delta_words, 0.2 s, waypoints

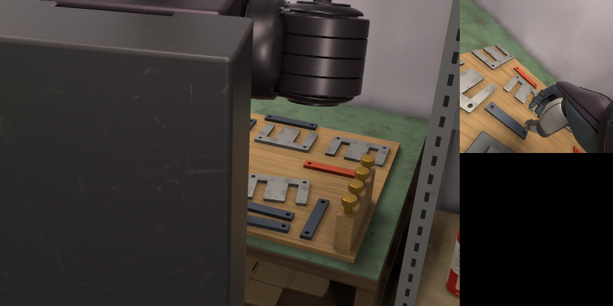R -75 596 1163, 1 100 0, 43 0 90, 19, tips 12 23 104, 21 55 106, 5 54 106, -8 35 54, -18 33 49. Base. Camera 700, 1 51 86, 100 -1 0

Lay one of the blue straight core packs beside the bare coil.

R down 37 near 1 tipaway 0 open 10t500496500i499505499m500506499r500500501l500500500
